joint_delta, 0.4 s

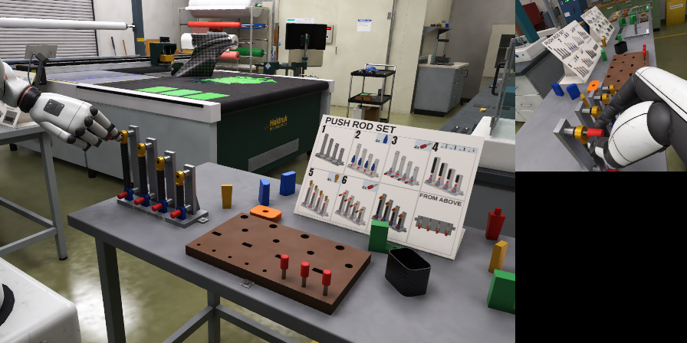R joints -56 37 89 152 -98 41, 598 357 190, 76 -3 -64, -4 -100 0, 1, tips 22 49 176, 23 81 179, 9 64 89, -15 60 80, -31 59 72. Torso joints 575. Base. Camera -53 -539 462, 79 51 -33, 55 -83 2

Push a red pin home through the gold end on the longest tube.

R511510484490508488499t502514496i502486495m500500501r500500500l501500501 B500500500
